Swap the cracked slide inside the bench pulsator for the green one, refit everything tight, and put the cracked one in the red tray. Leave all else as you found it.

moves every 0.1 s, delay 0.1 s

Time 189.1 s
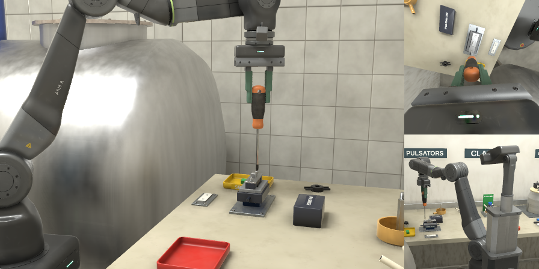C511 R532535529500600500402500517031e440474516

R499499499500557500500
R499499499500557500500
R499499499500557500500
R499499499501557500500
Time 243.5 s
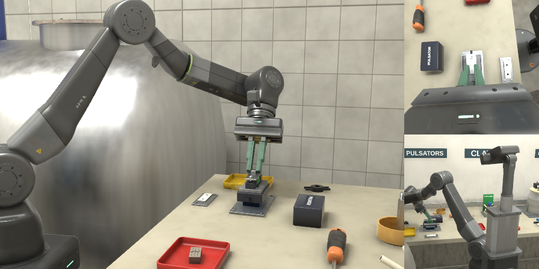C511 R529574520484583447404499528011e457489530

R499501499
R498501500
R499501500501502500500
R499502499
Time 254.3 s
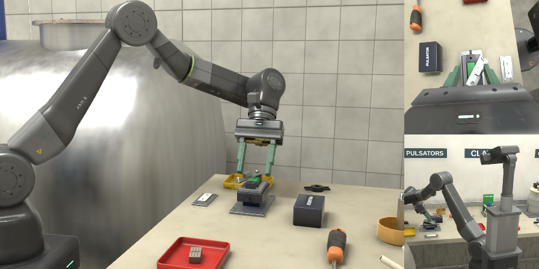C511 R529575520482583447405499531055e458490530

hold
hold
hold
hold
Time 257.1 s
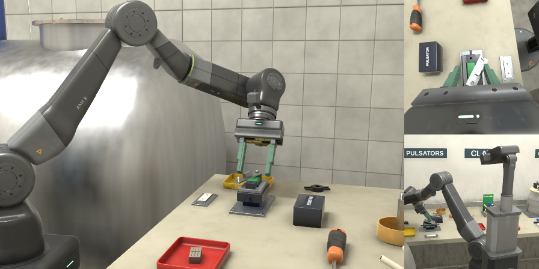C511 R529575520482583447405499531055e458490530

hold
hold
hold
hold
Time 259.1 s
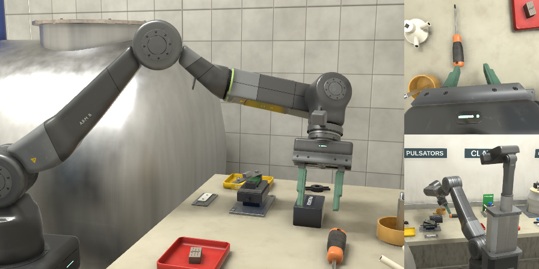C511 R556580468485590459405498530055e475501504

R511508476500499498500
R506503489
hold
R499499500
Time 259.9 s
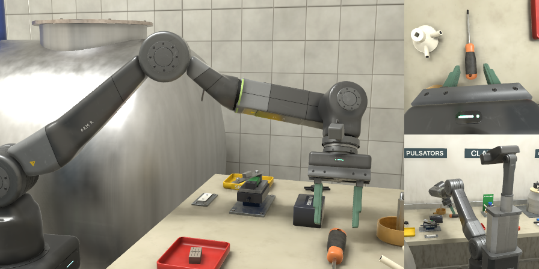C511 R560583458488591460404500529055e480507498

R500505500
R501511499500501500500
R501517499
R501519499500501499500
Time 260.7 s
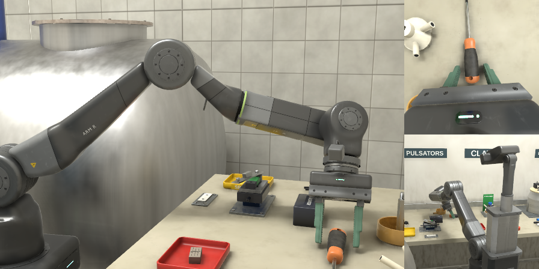C511 R561593458488591460405501531055e483511498

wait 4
R499499501
hold
hold
hold
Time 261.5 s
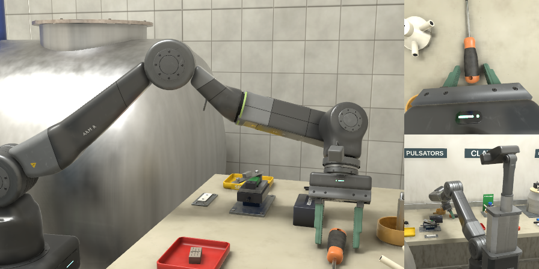C511 R561593459488591460405501531055e483511498

R499499500500500500460
hold
hold
hold
hold
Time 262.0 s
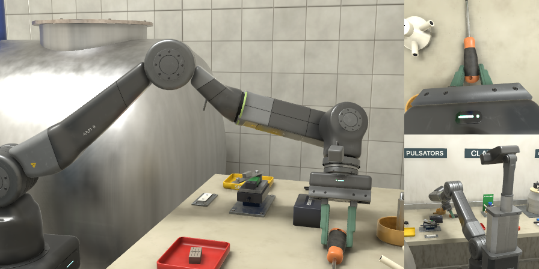C511 R561593459488591460405501531033e483511498

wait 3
R499489500
R499476500502500499500
R497462501511500493500
R495453501522499487500
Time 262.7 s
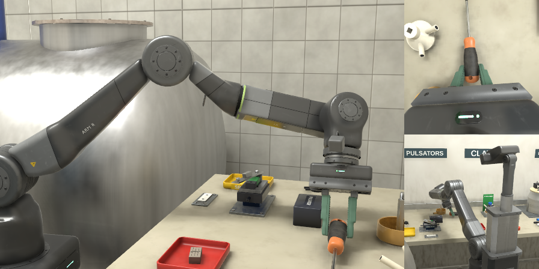C511 R561585459491594466405502531032e479505497

R492444502533499479500
R491441503540500472500
R490443503541502467500
R490449502541506465500
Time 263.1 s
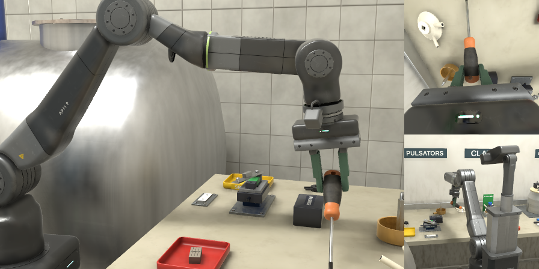C511 R558564460523597512408518535032e463489488

R490459500539511466500
R489469497537516468500
R488480494535523472500
R487489491534528476500
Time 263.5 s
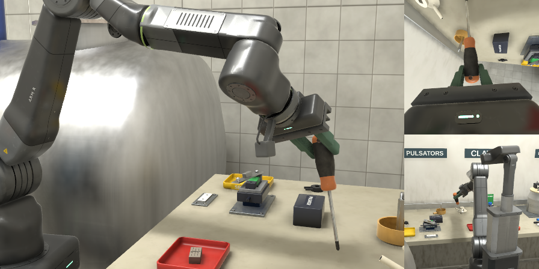C511 R554548459569555547431531566032e442477478

R487497489531531481500
R487502487527531487500
R488503489520526492500
R491502493513518496500
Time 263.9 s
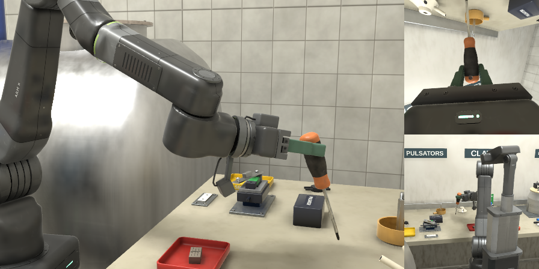C511 R549547454595518524474507596032e432473475

R495501497506509499500
hold
hold
hold
hold
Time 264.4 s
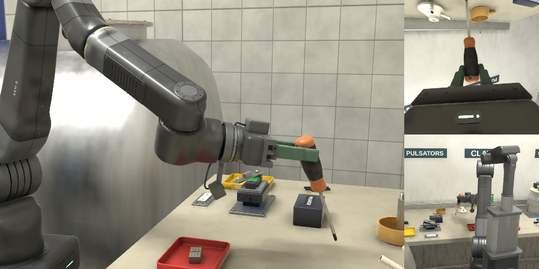C511 R547548453598514514486500599032e430472475

R499499501500500499500
R499499502
hold
hold
hold
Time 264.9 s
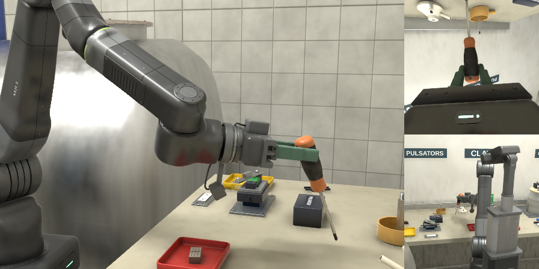C511 R547548453598514514486500599032e431472475

R499507501500500501500
R498515501500500503500
R491519500499499509500
R481519498498499516500
R474520497497500522500
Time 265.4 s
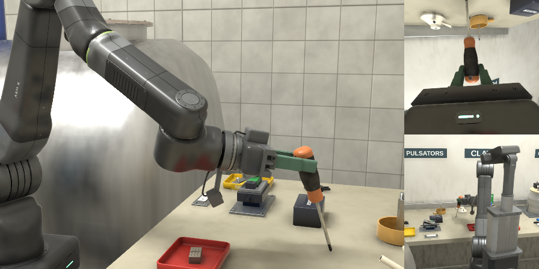C511 R545554453596522515485499599033e430471476

R472524496496501526500
R474521496496501524500
R475522496496501522500
R479520496497501519500
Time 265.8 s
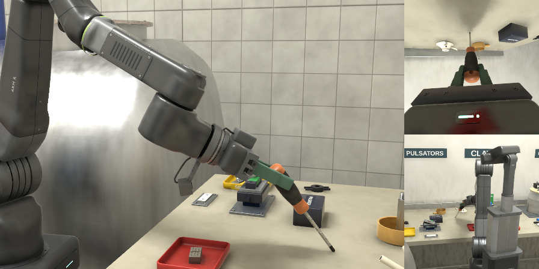C511 R535562452586549513485499599032e425469481

R485516497497501515500
R490511499
hold
hold
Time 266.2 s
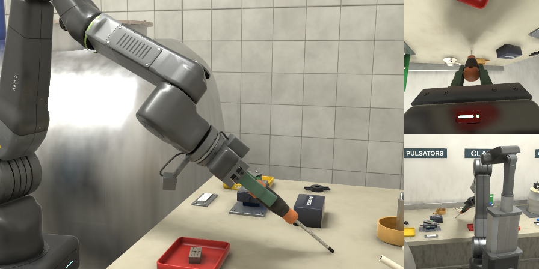C511 R528568450576565511486500599031e425468484

R499502500499500503500
hold
hold
R499491502499499503500
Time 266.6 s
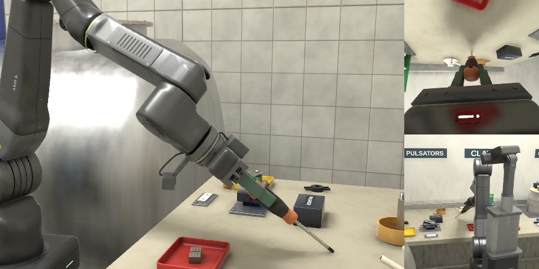C511 R528568450575565511486500599031e425468484

R499480506497495503500
R501471522488481501500
R502468539479466500500
R502467549474456500500
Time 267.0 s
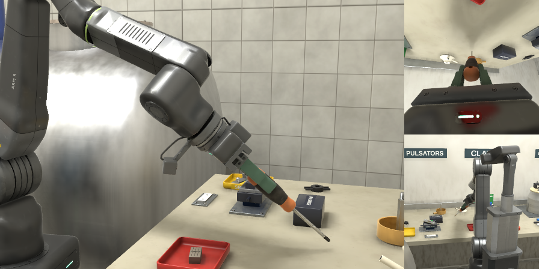C511 R528561454571569515473507596031e421467487

R502467551472452499500
R501470551472451498500
R501472551473450498500
R501473550473450498500
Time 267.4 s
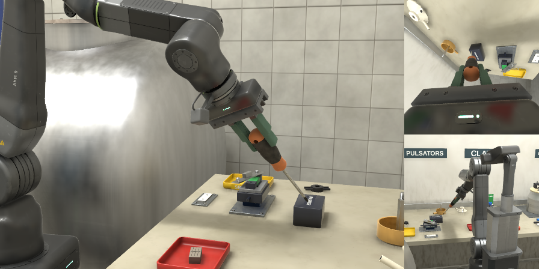C511 R529547476556578529421539547031e417465493

R501474550474450499500
R501475550475449499500
R502476550476449499500
R501482550477449501500
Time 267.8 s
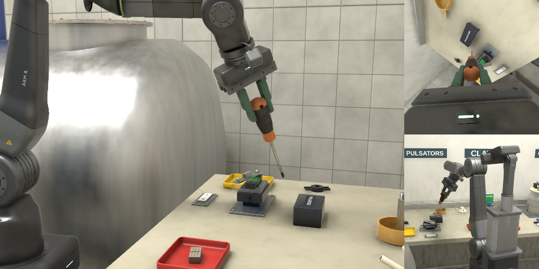C511 R530535500530591529422541453031e423466501

R501489549478449504500
R501494547479452506500
R501497543481456507500
R500499532486467506500
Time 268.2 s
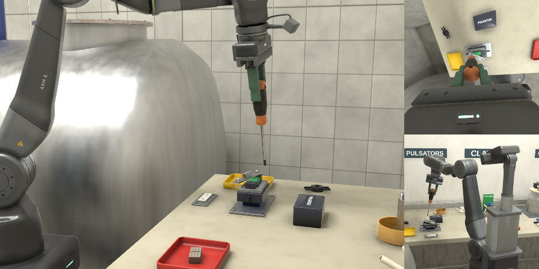C511 R531531519510599513469516406031e432470508

R500501521492479504500
R499500509497489502500
hold
R499499499500500500500
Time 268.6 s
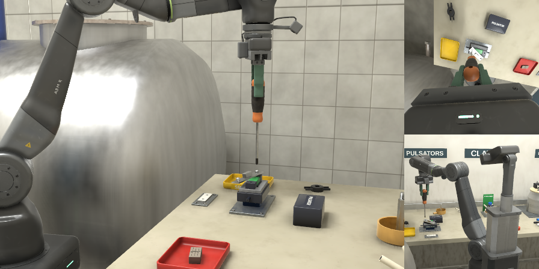C511 R531531529501600500504500400031e439474515

hold
R499500500
R499505499
R499509498
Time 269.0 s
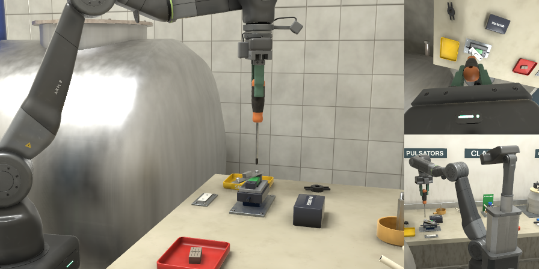C511 R531531529501600500504500400031e439474516

R499510498
R499507499500504500500
R499504500500524500500
R499501500500545500500
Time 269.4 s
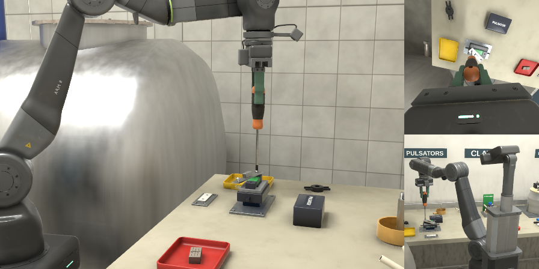C511 R531535529501600500501500400031e439474515

R500501500500555500500
R500501500500557500500
R500502500500558500500
R500501500501558500500
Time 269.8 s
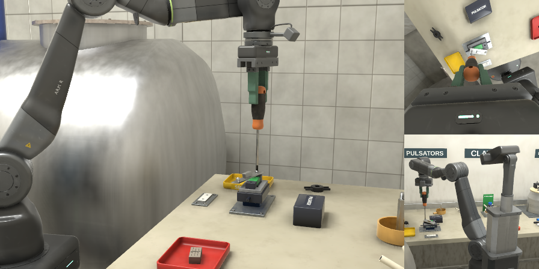C511 R531535529500600499433500425031e439474516

R500501499501557500500
R500501499500557500500
R500501499500558500500
R500501499500558500500
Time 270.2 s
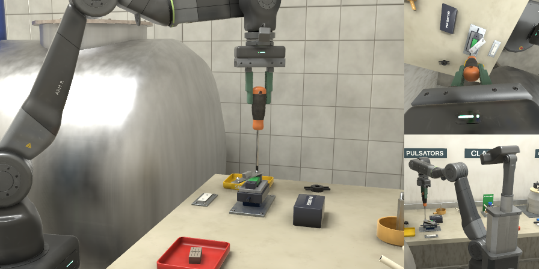C511 R532535529500600499400500502031e440475516

R499501499500557500500
R499501499500557500500
R499501498501558500500
R499501498501558500500
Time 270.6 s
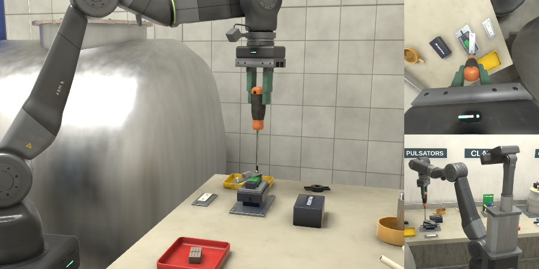C511 R532535529499600499444500583031e441475516

R499501499500557500500
R499501499500557500500
R498501499500558500500
R498501499500558499500
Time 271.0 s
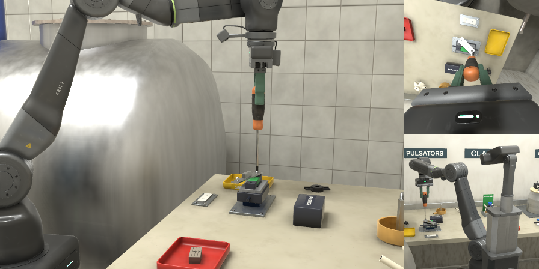C511 R532535528499600500516500599031e441475516

R498501499500557500500
R498501499501557500500
R498501499501558500500
R498501500500554500500
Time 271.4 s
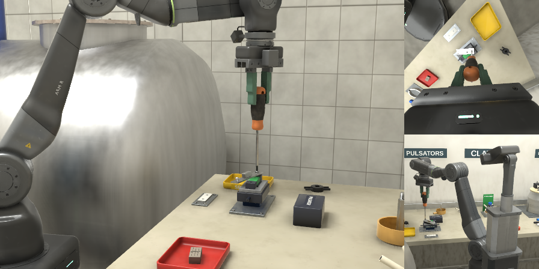C511 R531535528500600501590500543031e440474515

R499500500500534500500
hold
hold
hold
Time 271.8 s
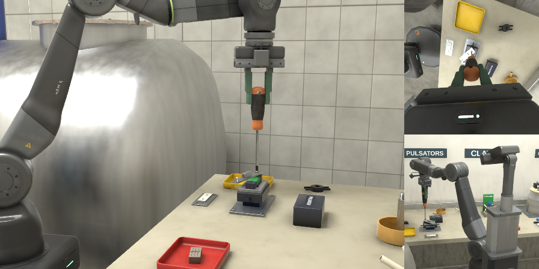C511 R531535528500600501600500504031e440474515

hold
hold
hold
hold
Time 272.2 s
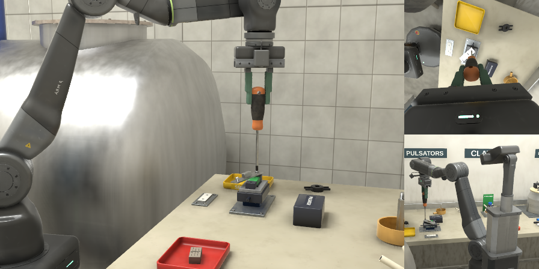C511 R531535528500600501600500504031e440474515

hold
R499498499
R499496499500497500500
R499495499500477500500
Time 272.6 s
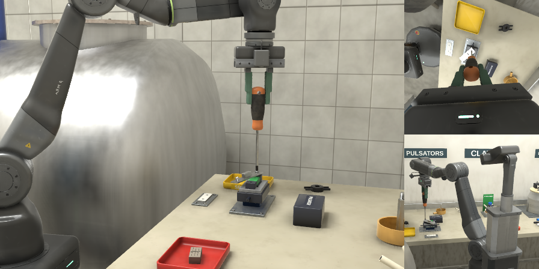C511 R531535528500600501600500504031e440474515

R499497499500455499500
R499499499500445499500
R499499499500443500500
R500499500500443500500
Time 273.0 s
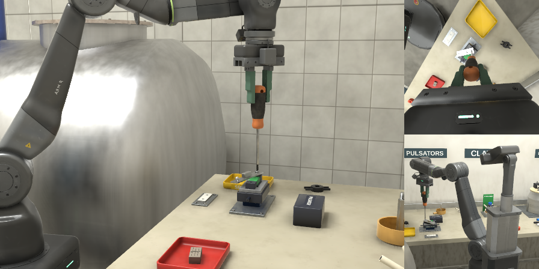C511 R532535528500600501583499556031e439474515

R500499500500443500500
R499498500499443500500
R499498500499443500500
R500499500500443500500
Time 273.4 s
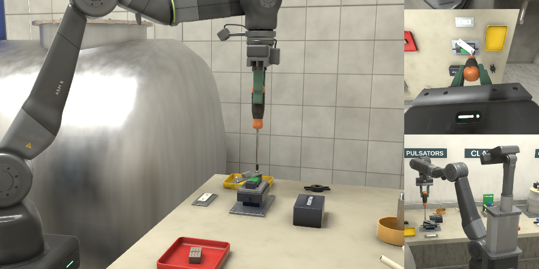C511 R532534528499600500512500599031e440475515

R500499500500443500500
R499499501500443500500
R498499501500443500500
R498499500500443500500
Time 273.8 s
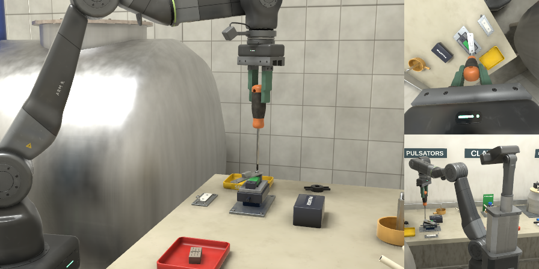C511 R532534529499600500433500574031e441475516

R498499500500443500500
R498499500500443499500
R499499500500443499500
R498499500500443500500
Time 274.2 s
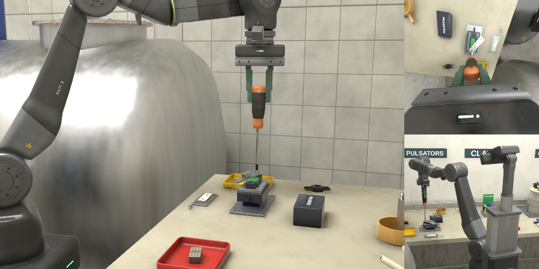C511 R532534529500600500401500487031e440474516

R498499500500443500500
R498499499500443500500
R497498499500446500500
R498499499500459500500
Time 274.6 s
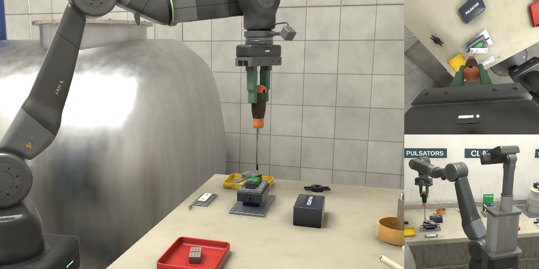C511 R532535529500600500436500423031e440474516

R498499499500473499500
R499499499500480499500
R499498499500481500500
R499499499500481500500
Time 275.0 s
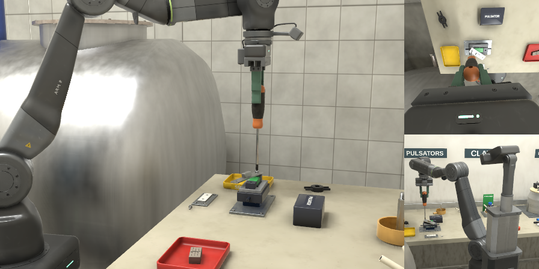C511 R531534529501600500479500402031e439474515

R498500499500482500500
R498500499500489500500
hold
R499501500
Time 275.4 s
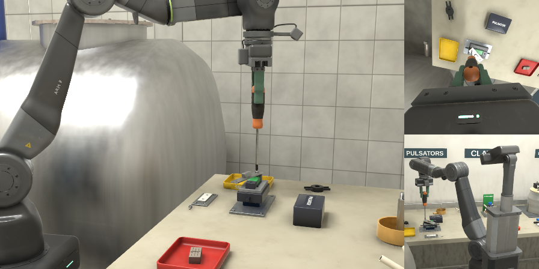C511 R531535529501600500504500400031e439474515

R499501500
R499501499
R499501499501504500500
R499501500501524500500
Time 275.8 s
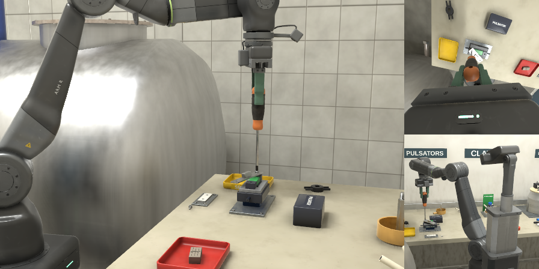C511 R531535529501600500503500400031e439474515

R499501501500542500500
R499501501500539500500
R499501500500528500500
R499501500501521500500
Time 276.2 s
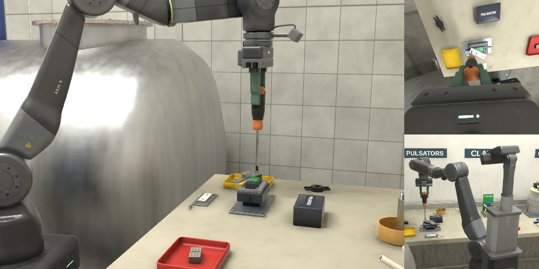C511 R531535529501600500460500408031e439474516

R499501500501520500500
R500501500501520500500
R500501500500522500500
R500501500500535500500
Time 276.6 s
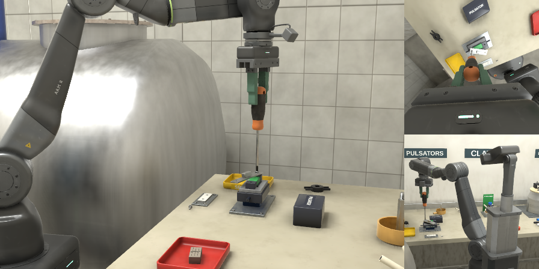C511 R532535529500600500431500428031e440474516

R500501500501549500500
R500501499501556500500
R500501499501558500500
R499501499500558500500
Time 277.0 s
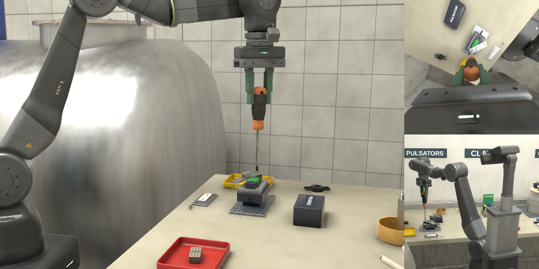C511 R532535529500600499402500480031e440475516

R499501499500558500500
R499501499500558500500
R499501499500558500500
R499501499500558500500
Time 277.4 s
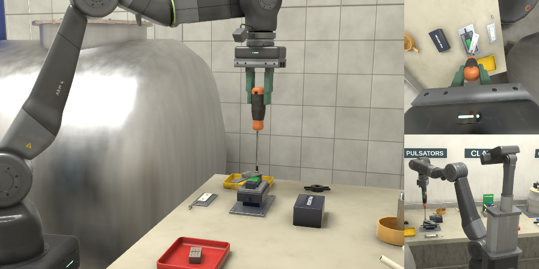C511 R532535529499600500421500561031e441475516

R499501499501558500500
R499501498501558500500
R498501499500558500500
R498501499500558500500
